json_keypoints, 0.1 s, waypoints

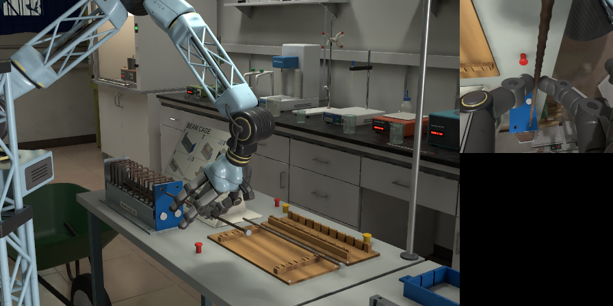R 159 -553 140, 27 41 -87, -68 73 13, 1, tips 0 -14 174, 30 94 176, 0 11 176, -30 95 176. Base. Camera -1214 -828 621, 96 16 -23, 16 -99 0
{"arm": {"points": [127.3, -602.1, 245.1, 166.4, -560.8, 138.9, 152.0, -545.4, 141.8], "thumb": [0.0, -13.8, 174.3], "index": [30.3, 94.0, 176.5], "middle": [0.0, 10.8, 176.2], "ring": [-30.3, 94.7, 175.9]}, "base": [0.0, 0.0, 0.000]}

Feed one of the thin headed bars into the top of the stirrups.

{"arm": {"points": [142.4, -583.8, 248.9, 181.1, -541.6, 143.0, 167.6, -527.1, 145.7], "thumb": [0.0, 4.1, 165.2], "index": [30.3, 94.1, 176.4], "middle": [0.0, -17.3, 160.8], "ring": [-30.3, 94.5, 176.1]}}
